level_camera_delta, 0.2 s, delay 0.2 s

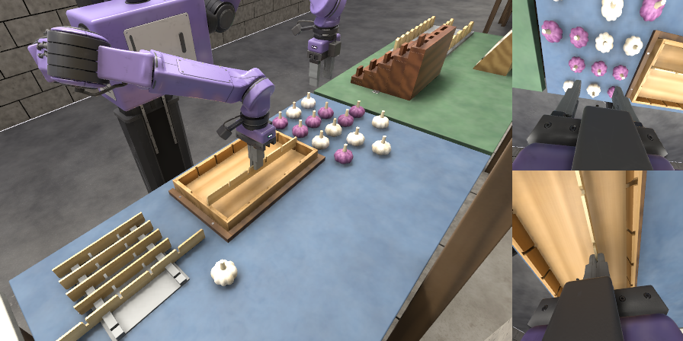R -26 518 619, -2 100 -3, 72 0 -69, 3. L 178 409 883, 0 100 0, -69 0 -72, 60. Base. Camera 582, -3 66 75, 100 5 0

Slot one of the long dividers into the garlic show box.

R499511499501500499497 L500500500
